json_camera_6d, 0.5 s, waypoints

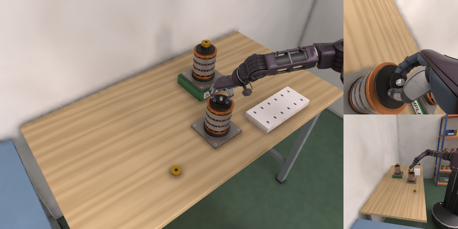R 181 -56 1051, 2 65 76, -92 -28 26, 31, tips 14 16 104, 21 59 105, 6 61 105, -8 36 47, -18 35 42. Base. Camera 891, 0 -69 -72
{"arm": {"position": [0.181, -0.056, 1.051], "rotation": [-0.382, 0.711, -0.590, -0.924, -0.278, 0.262], "gripper": 0.031, "thumb": [0.014, 0.016, 0.104], "index": [0.021, 0.059, 0.105], "middle": [0.006, 0.061, 0.105], "ring": [-0.008, 0.036, 0.047], "little": [-0.018, 0.035, 0.042]}, "base": [0.000, 0.000, 0.000]}

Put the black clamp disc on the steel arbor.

{"arm": {"position": [0.181, -0.057, 1.049], "rotation": [-0.381, 0.711, -0.591, -0.924, -0.277, 0.264], "gripper": 0.041, "thumb": [0.014, 0.010, 0.105], "index": [0.021, 0.065, 0.105], "middle": [0.006, 0.068, 0.106], "ring": [-0.008, 0.036, 0.047], "little": [-0.018, 0.035, 0.043]}, "base": [0.000, 0.000, 0.000]}
